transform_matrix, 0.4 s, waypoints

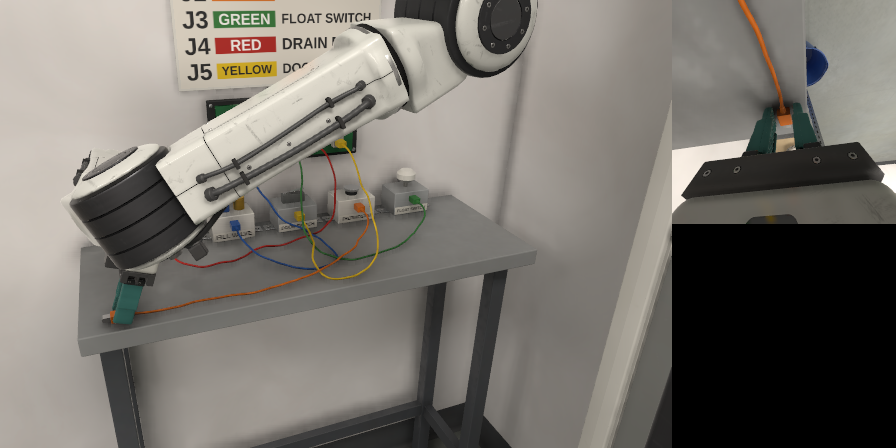R 648 372 867, 0 35 -94, -100 1 0, 26. Base. Camera -176 353 1371, 84 -36 -42, -38 -92 2
matrix: -0.007 -1.000 0.005 0.648 -0.938 0.009 0.347 0.372 -0.347 -0.002 -0.938 0.867; gripper: 0.026
base: 0.000 0.000 0.000

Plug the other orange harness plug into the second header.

matrix: -0.017 -1.000 0.008 0.648 -0.937 0.018 0.350 0.373 -0.350 -0.002 -0.937 0.868; gripper: 0.000
